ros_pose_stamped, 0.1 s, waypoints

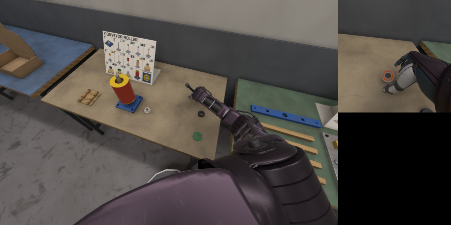R 558 -370 67, 44 17 -88, 36 -93 0, 42, tips 13 2 105, 12 76 105, 5 37 62, -9 33 56, -18 33 50. Base. Camera 115 -27 693, 49 -19 -85, -36 -93 0
pose: {position: {x: 0.5584, y: -0.3701, z: 0.0665}, orientation: {x: -0.954, y: -0.177, z: -0.237, w: 0.043}}
gripper: {position: 0.0421}
thumb: {thumb_x: 0.0125, thumb_y: 0.0019, thumb_z: 0.1049}
index: {index_x: 0.0125, index_y: 0.0764, index_z: 0.1055}
middle: {middle_x: 0.0052, middle_y: 0.0368, middle_z: 0.0619}
ring: {ring_x: -0.0087, ring_y: 0.0334, ring_z: 0.0555}
little: {little_x: -0.0182, little_y: 0.0330, little_z: 0.0502}
base: {forward: 0.0000, left: 0.0000, turn_left: 0.000}

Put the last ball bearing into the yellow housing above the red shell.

pose: {position: {x: 0.5666, y: -0.3767, z: 0.0526}, orientation: {x: -0.951, y: -0.187, z: -0.240, w: 0.046}}
gripper: {position: 0.0418}
thumb: {thumb_x: 0.0125, thumb_y: 0.0020, thumb_z: 0.1049}
index: {index_x: 0.0125, index_y: 0.0765, index_z: 0.1055}
middle: {middle_x: 0.0052, middle_y: 0.0371, middle_z: 0.0620}
ring: {ring_x: -0.0088, ring_y: 0.0334, ring_z: 0.0556}
little: {little_x: -0.0180, little_y: 0.0331, little_z: 0.0501}
base: {forward: -0.0002, left: -0.0005, turn_left: 0.000}
